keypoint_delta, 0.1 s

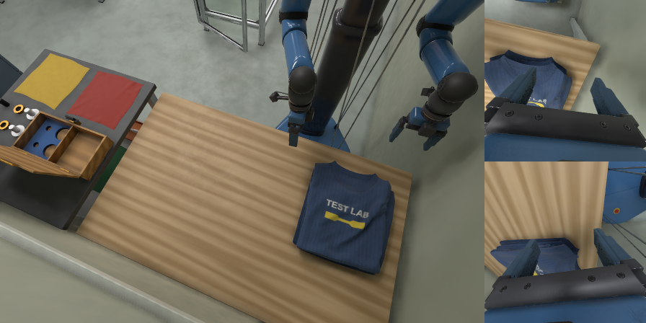R 161 787 424, 7 98 -21, 33 18 93, 93. L 517 753 365, -1 98 -18, 94 -6 -34, 94. Base. Camera 1759, -4 93 37, 100 4 0

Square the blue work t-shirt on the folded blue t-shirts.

done
